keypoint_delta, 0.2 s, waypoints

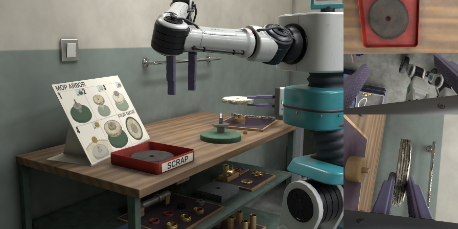R 370 283 2004, -98 0 21, 0 -100 0, 22. L 33 153 1363, 0 100 0, 49 0 87, 128. Base. Camera 1227, 0 17 99, 100 1 0

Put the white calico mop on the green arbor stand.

R513500501502476504502520504 L500500496499500500501500499 B500500514
